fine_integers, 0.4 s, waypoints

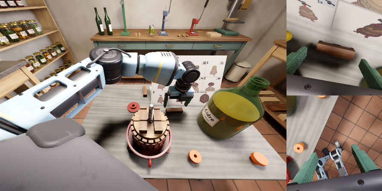R 379 -277 226, 0 0 -100, -35 -94 0, 71. L 602 56 69, 0 1 -100, 55 -84 0, 110. Base. Head 30 45. Camera 213 41 486, 61 35 -71, 50 -87 0
37861,-27728,22573,-30878,5567,23,7079,60241,5615,6922,-30061,-8995,-94,11000,0,0,0,5253,7857

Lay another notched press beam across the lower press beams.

37842,-27748,22546,-30878,5571,22,7079,60315,5051,2416,-30117,-9034,-76,11000,-15,5,0,5255,7855
